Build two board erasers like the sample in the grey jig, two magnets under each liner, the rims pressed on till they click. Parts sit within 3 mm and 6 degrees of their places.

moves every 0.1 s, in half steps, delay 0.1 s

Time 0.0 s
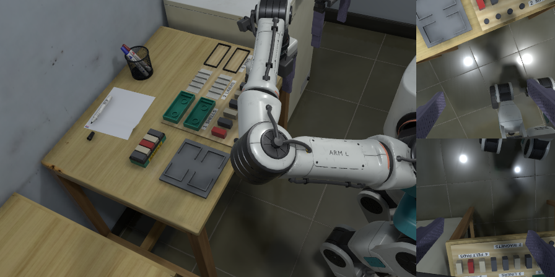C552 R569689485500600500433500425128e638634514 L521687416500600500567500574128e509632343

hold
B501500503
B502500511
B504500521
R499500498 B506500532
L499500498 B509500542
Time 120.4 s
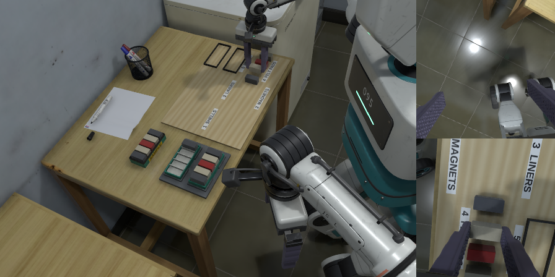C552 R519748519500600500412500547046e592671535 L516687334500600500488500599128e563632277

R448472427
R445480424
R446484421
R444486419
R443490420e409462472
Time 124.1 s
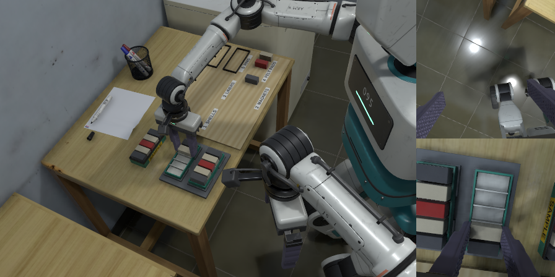C552 R459749434500600500412500547046e512660482 L516687334500600500488500599128e563632277

hold
hold
R500490500
R500470500
R510458515
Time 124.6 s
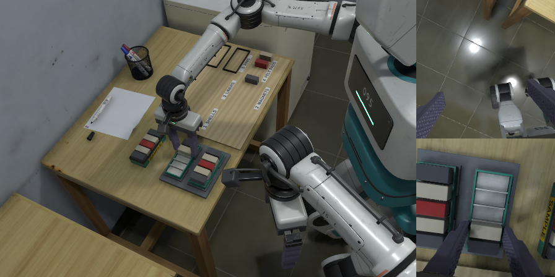C552 R458746434500600500412500547054e512659482 L516687334500600500488500599128e563632277

R532464544
R547474570500500500505
R557484582e548478587
R559490586
R561494587
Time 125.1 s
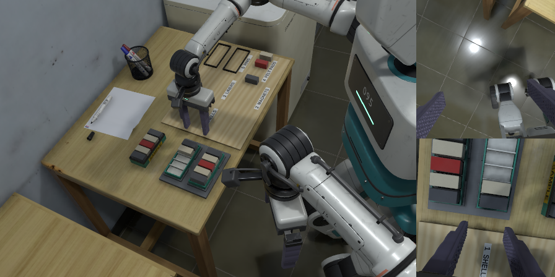C552 R471739452499600500412499547059e524653503 L516687334500600500488500599128e563632277

R562496589
R559496588
R559498588
R561500587
R561502587
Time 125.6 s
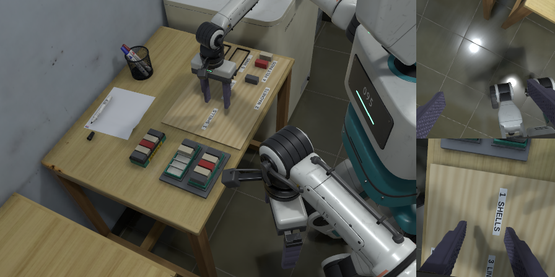C552 R488739476499600500412499547059e546656524 L516687334500600500488500599128e563632277

R559502588
R561502587
R561504587
R559506588
R559506588
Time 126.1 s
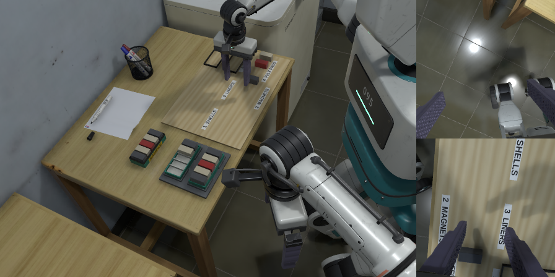C552 R505740501499600500412500547059e573665534 L516687334500600500488500599128e563632277

R561508587e595540507
R561512587e588544499
R558516584
R553520578
R542522564
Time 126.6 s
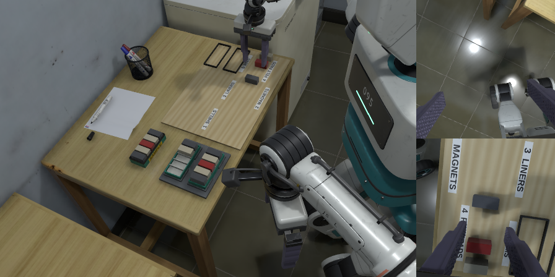C552 R520743522499600499412500547059e593673534 L516687334500600500488500599128e563632277

R529524543
R516520523
R506510508
hold
hold
